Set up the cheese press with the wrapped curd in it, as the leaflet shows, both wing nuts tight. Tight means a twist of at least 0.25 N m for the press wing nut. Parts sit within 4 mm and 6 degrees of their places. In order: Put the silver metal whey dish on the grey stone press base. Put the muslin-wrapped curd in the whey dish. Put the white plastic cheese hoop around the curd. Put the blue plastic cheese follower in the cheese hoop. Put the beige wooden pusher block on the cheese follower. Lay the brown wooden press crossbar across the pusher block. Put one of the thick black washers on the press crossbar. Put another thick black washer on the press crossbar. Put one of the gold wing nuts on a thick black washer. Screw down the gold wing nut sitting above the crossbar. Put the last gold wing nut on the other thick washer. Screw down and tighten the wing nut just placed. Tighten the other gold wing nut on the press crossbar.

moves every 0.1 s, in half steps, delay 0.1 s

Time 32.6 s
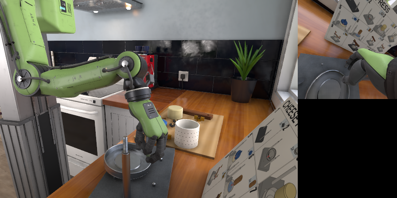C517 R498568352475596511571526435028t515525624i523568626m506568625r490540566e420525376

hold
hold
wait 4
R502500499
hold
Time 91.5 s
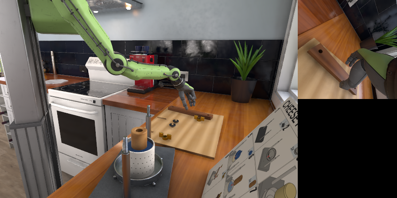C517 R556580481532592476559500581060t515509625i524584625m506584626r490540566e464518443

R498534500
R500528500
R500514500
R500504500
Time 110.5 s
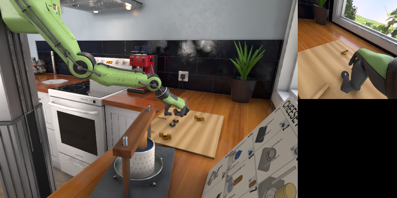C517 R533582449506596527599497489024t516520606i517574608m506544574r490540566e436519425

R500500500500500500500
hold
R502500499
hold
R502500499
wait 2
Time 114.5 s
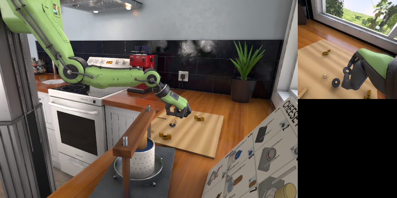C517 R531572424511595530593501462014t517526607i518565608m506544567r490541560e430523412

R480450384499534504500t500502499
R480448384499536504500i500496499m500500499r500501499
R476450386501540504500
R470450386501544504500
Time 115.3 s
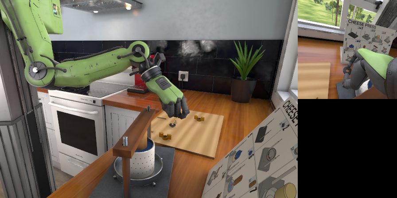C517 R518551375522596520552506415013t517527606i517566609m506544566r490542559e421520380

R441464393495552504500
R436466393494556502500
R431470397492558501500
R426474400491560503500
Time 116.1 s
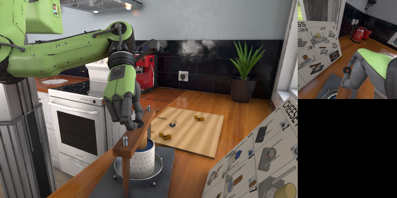C517 R491542335526596490473497404013t517527606i517566609m506544566r490542559e412509358

R473512482498524501500
hold
hold
hold
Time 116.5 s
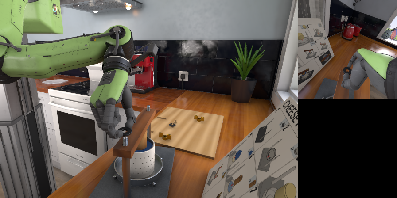C517 R487544333524596487463497407013t517527606i517566609m506544566r490542559e412509358

R500502500498494501500
R501502502497488499500
R499502503495484497500
R498502501495480497500
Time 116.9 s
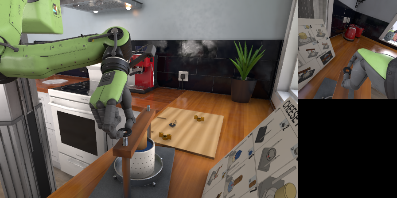C517 R487544333526596487470495405013t517527606i517566609m506544566r490542559e409509356

R500504500495480497500
R501504502495482497500
R501504502495484497500
R501504502497488499500
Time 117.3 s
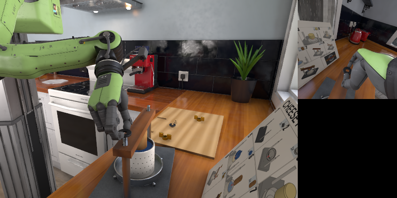C517 R487545333529595487484492402013t517527606i517566609m506544566r490542559e404507354

R499506503499492498500
R501508502499494498500
R500510500500496500500
R500508500500496500500
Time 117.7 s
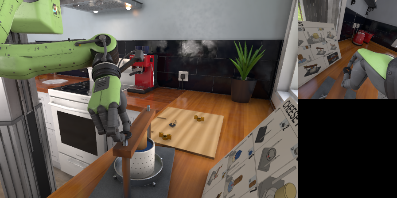C517 R487547333531594488488491401013t517527606i517566609m506544566r490542559e402507353

hold
hold
hold
R500506500500498500500
R500510500501496502500
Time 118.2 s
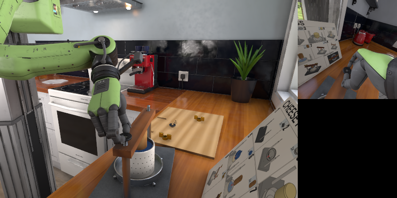C517 R487548333531594489490491401013t517527606i517566609m506544566r490542559e401507353

R498512501501496502500
R498512501500494500500
R500512500500494500500
R500508500500496500500
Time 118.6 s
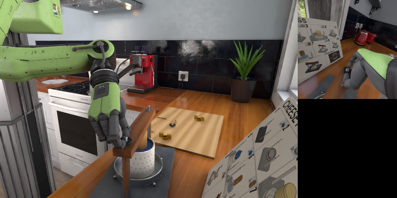C517 R487550333531595490494491401013t518527606i518565608m506544566r490542559e400507353

hold
hold
Rt499500500i501495497m500501499r500500499
hold
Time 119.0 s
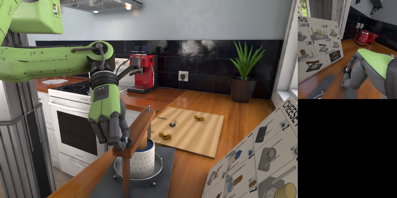C517 R487551333531595490495491401013t518527606i518565608m506544566r490542558e400507353

Ri501496498
Ri500499500m500499500r500500501
Rt500499500i500501501m500499501
Rt500498500i500502500
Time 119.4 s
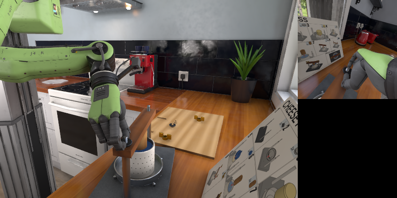C517 R487551333531595490495491400014t518527606i518566609m506544566r490542559e400508353

Rt500496500i500504499
Rt499495500i499505499
Rt498491502i499507500m500500504r500499503
Rt497492501i499505500m500500506r500499505
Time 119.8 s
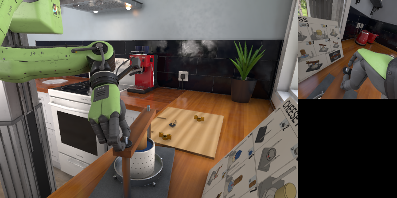C517 R487551333531595490495491400021t517522606i517572608m506544567r490542560e400508353

Rt497493501m500500506r500499505
Rt498494500m500500504r500499504
R497500499
R497486499500508500500
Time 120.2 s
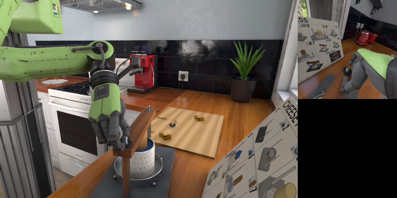C517 R487550333531595490495492400027t516517607i516575608m506544574r490540565e400508353

R500466500501516502500t500496500
R514454516501510510500t502502499
R525454536506496517500t502504499
R540468560509474527500
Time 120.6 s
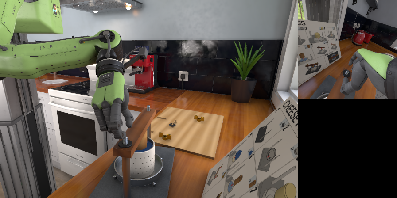C517 R490542337524597491490493401027t517517607i516575608m506544574r490540566e408509356

R550484580512454530500t500502500
R556494595513442527500
R554498604512436523500
R554504608510434518500
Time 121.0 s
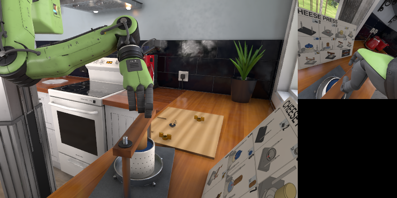C517 R500540357504600505531504405025t517519607i516575608m506544574r490540566e420514369

R554508608508434512500
R551514605505432509500
R545522603503430508500
R540534600499432504500
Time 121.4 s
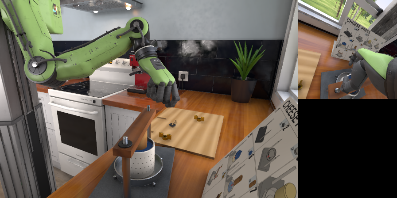C517 R511543380492599508573512432025t517519607i516575608m506544574r490540566e427519384

R537544602497432503500
R533556603496432499500
R531564604495436497500
R527570605498444494500
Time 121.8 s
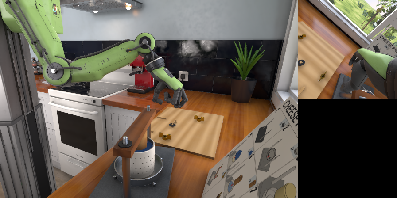C517 R518555401488599500596511476025t517519607i516575608m506544574r490540566e429522400

R527572605499452490500
R526574601502462487500
R525574597504470488500
R521568586504478488500
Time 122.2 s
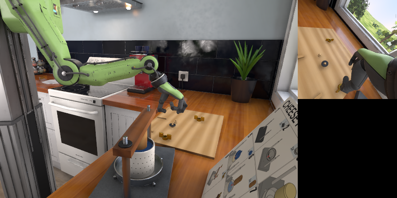C517 R524571423497600498600504506025t517519607i516575608m506544574r490540566e429523413

R519558574505484490500
R513548557504488492500
R510534541502492493500
R504518524
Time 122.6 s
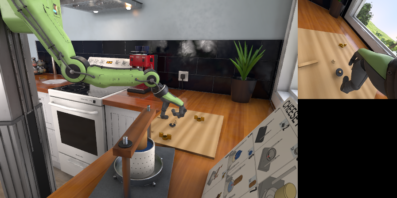C517 R528581436503600500599497516025t517519607i516575608m506544574r490540566e432522420

hold
R498500501500500500500
hold
R500504500
R500520500
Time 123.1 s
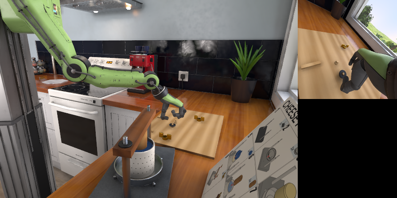C517 R528582437503600501599497517025t517519607i516575608m506544574r490540566e432522421

R500536500
R501540497
R501532497
R500520500
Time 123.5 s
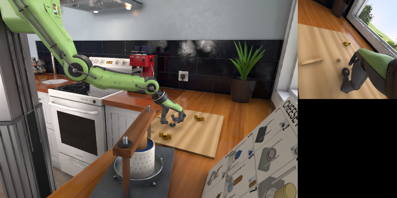C517 R528589437503600500599497516025t517519607i516575608m506544574r490540566e434520421

hold
hold
hold
Rt500504500i500495500
hold
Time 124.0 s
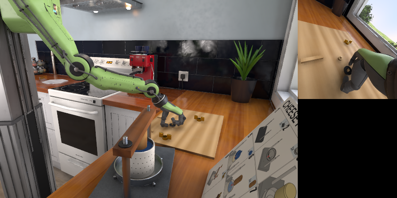C517 R528590437503600500599497516025t517519607i516574608m506544574r490540566e434520421

Ri501495500
Rt500502500i501495500
Ri501495500
Rt501503500i501495500
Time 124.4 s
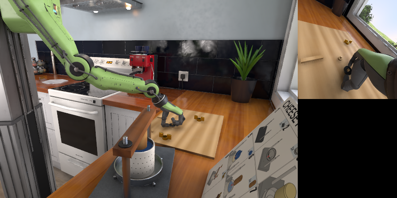C517 R528590437503600500599497516017t517523607i517567608m506544574r490540566e434520421

Ri500497500
Rt500501499i500498499
Rt499502499i500497498m500500497r500500497
hold
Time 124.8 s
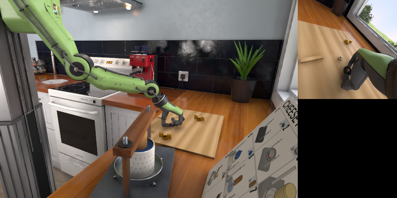C517 R528590437503600500599497516015t517524607i518565608m506544574r490540566e434520421

Rt500504499i501495498m500500497r500500497
Rm500500497r500500497
Rm500500497
Rm500500497r500501497
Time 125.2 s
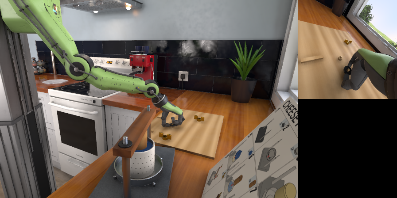C517 R528590437503600500599497516014t517526607i518565608m506544569r490540561e434520421

R500496500
R500492500m500501498
R500490500
R500488500
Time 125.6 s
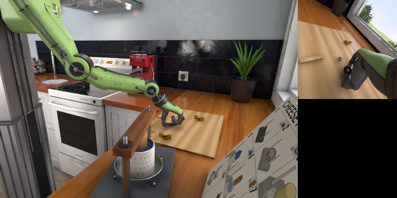C517 R528589437503600500599497516014t517526607i518565608m506544566r490541559e434520421

R499480498
R499468498500502500500
R495454487503506501500
R489442468504514501500
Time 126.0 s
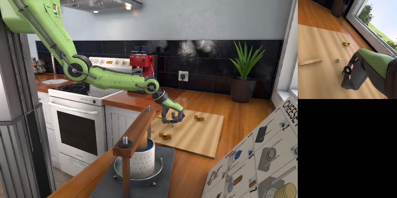C517 R528584437503600501599497515014t517526607i518565608m506545566r490541559e431522420

R480432448504520501500
R474426431503522501500
R469422420501524502500
R465422417500526500500
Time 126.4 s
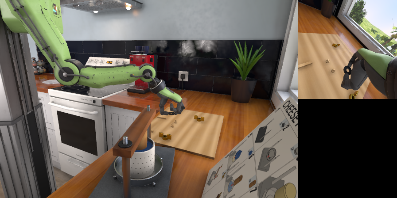C517 R523569424503600503600497500014t517526607i518565608m506545566r490541559e424526412

R462424414500528500500
R458424413497528499500
R453428412496528499500
R451432413496530499500
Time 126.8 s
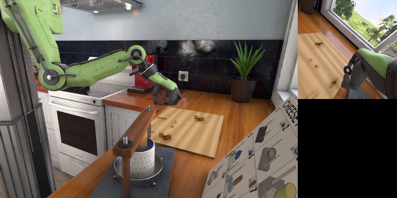C517 R515552406505600501598496480014t517526607i518565608m506545566r490541559e418527398

R451446417496530499500
R453468425496528501500
R458490438497528503500
R467508452501524504500
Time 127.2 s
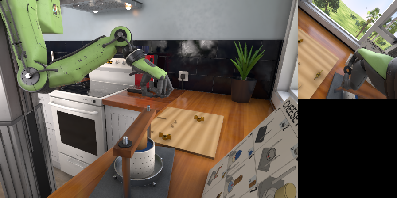C517 R504542389505600498591494459014t517526607i518565608m506545566r490541559e412524383

R480514471503518503500
R492508488
hold
hold
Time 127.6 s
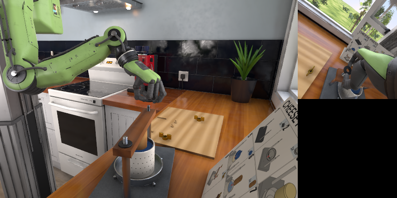C517 R500544384503600499586497449014t517526607i518565608m506545566r490541559e410524380

R499504498501502502500
R497510499501504504500
R498512501501504504500
R498512501501502504500
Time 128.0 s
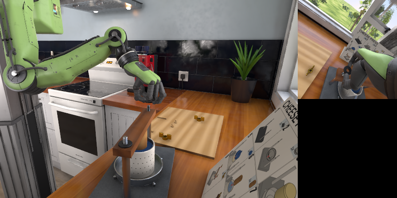C517 R500545384501600499585499448014t517526607i518565608m506545566r490541559e410524381

R498510501
R498508501
R500508500
R500508500
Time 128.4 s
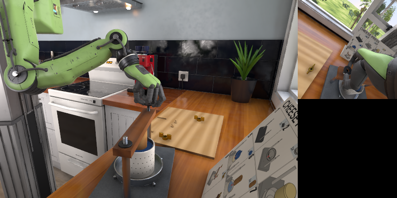C517 R499548384500600500585500448014t517526607i518565608m506545566r490541559e410524381

hold
R501502502500500500500
Rt499502498r500501499
hold
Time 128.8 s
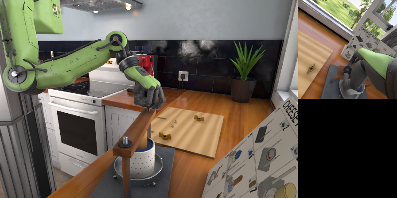C517 R500549384500600500585500448014t517526607i518565608m506545566r490541559e410524381

hold
R500504500500498500500
R500510500
R498514501500498500500
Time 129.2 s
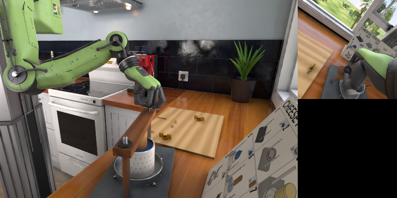C517 R500549384500600500586500448014t517526606i518565608m506545566r490542558e409524381

R498512501
R500506500
R500502500
hold
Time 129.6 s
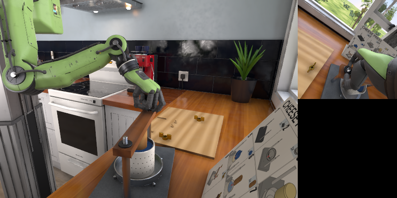C517 R500551384500600500586500449014t517526606i518565608m506545566r490542558e409524381

hold
Rt499501499i500497499
Rt501500500i500499500
Rt500498500i500501500
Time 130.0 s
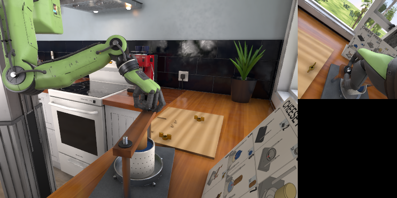C517 R500551384500600500586500449014t517526606i517566608m506545566r490542558e409524381

Rt500497500i500503500
Rt499496500i500504500
Rt499494500i499508500m500500502r500499502
Rt500496500i499508499m500499505r500499505
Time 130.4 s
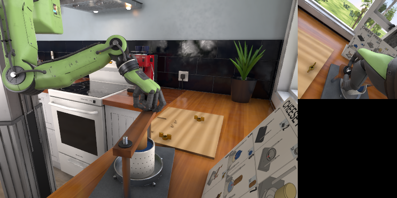C517 R500551384500600500586500449020t517522606i517569608m506545566r490542558e409524381

Rt500498500i499507499m500500505r500499505
Ri500501500m500499505r500499505
Rm500500504
R500490500i500498500
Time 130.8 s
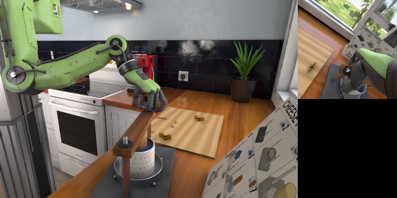C517 R500551384500600500586500449026t516519606i517576607m506544572r490540564e409524381

R500476500500504500500m500500501r500500501
R502458499497504499500
R504444499495500497500
R518450492493498498500
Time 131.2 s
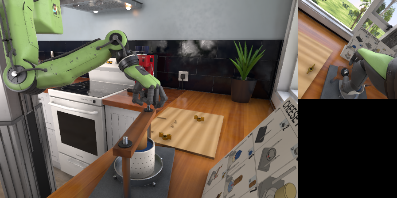C517 R500545384501600499585499448025t516519606i516575607m506544574r490540566e412523380

R540478480492496503500
R546502474493494504500
R539518478495496504500
R525518485
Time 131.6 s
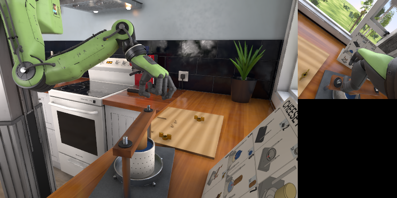C517 R507541379499600494587498450025t516519606i516575607m506544574r490540566e419521380

R508508493
hold
hold
hold
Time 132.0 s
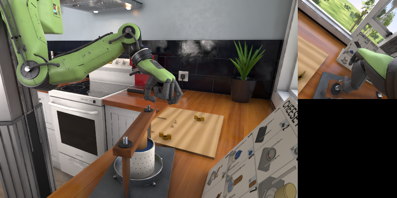C517 R509543378499600494587498451025t516519606i516575607m506544574r490540566e420521380

B501500503
B502500513
B505500528
R503500503 B508500543
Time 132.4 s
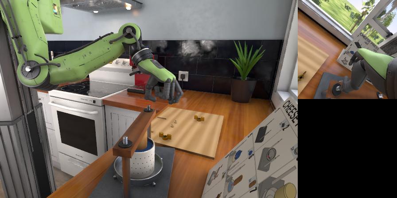C517 R512543381499600494588498453025t516519606i516575607m506544574r490540566e424521383

R506500505500498500500 B510500555
R505500505 B511501564
B513501570
B513501572
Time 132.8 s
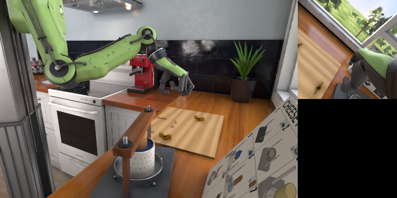C517 R527543408500600494595498470025t516519606i516575607m506544574r490540566e441521395

B513501571
B512501568
B511501562
B510501552
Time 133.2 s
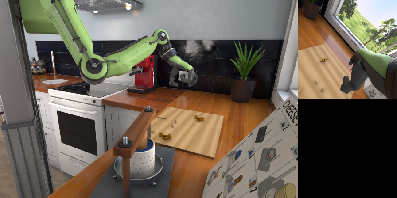C517 R538543444502600494600498491025t516519606i516575607m506544574r490540566e457521412

R498500500500500500500 B508500540
R498500498 B505500526
B502500513
R497498495
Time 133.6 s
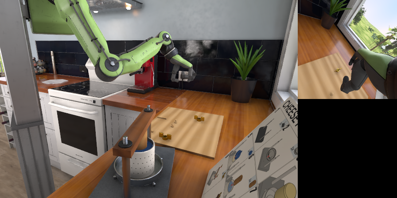C517 R542543463502600494600498501025t516519606i516575607m506544574r490540566e463521420

hold
hold
hold
hold
